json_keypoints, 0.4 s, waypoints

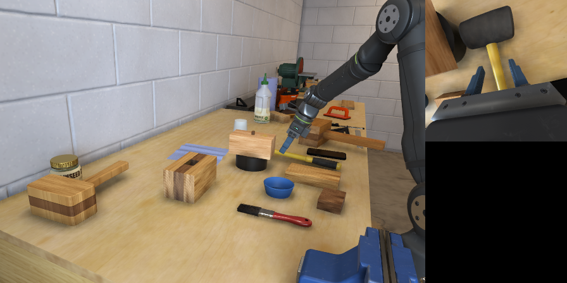R 438 -430 948, 40 0 -91, 0 -100 0, 55. Camera 232 673 1318, 40 -86 -31, -90 -43 3
{"arm": {"points": [389.7, -429.6, 1057.9, 438.3, -392.5, 948.1, 438.1, -467.3, 948.1]}}

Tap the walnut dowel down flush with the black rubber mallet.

{"arm": {"points": [399.8, -429.9, 1033.9, 449.0, -402.0, 924.4, 448.8, -458.2, 924.5]}}
